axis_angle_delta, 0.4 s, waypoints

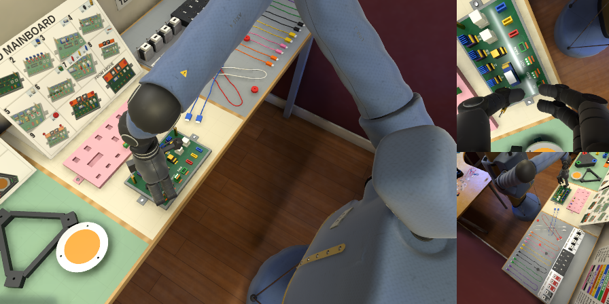R 588 120 803, 1 0 -100, -89 45 -1, 22, tips 0 -27 166, 15 18 160, -15 18 160. Base. Camera 233 352 1618, 27 -44 -85, -83 -56 3

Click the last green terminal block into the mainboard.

position: 15.6 -4.5 -0.2; rotation: 0.03 0.42 0.90 3.1; gripper: 1.4; thumb: 0.0 0.7 -0.7; index: 0.0 0.0 0.0; middle: 0.0 -0.1 0.0
base: 0.0 0.0 0.0
